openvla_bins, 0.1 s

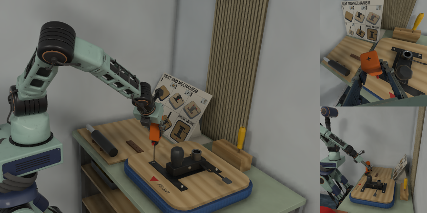R -18 87 1439, 16 45 88, 95 18 -26, 41. Base. Camera 1563, 6 -93 -37

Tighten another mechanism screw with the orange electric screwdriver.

128 128 128 128 126 126 58 128 128 128
